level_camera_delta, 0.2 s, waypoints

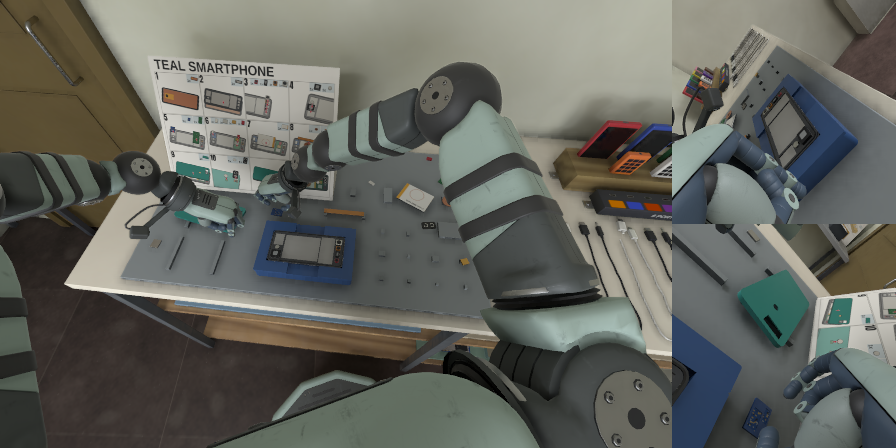R -144 595 426, -1 100 1, -93 -1 36, 18, tips 14 18 90, 14 60 91, 6 37 63, -8 34 55. L -217 538 320, 8 100 1, -100 8 4, 0, tips 18 -37 67, 15 -39 104, 5 -36 62, -8 -33 56. Base. Head -18 57. Camera 630, 0 84 54, 100 0 0

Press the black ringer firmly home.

R499514506500485500501t499500500i500500500m500500500r500500500 L543505488500494488501t500500500i500499501m500500500r500500500 E501500
